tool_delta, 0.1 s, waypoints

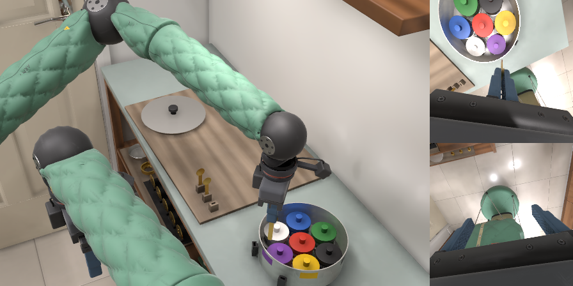R -223 715 586, 0 100 0, 45 0 -89, 110. L 124 787 726, -1 100 0, -31 0 -95, 4. Base. Camera 975, 0 63 77, 100 -1 0

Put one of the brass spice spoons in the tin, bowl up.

R500500500500500500500 L542534515500501521496 B500500500
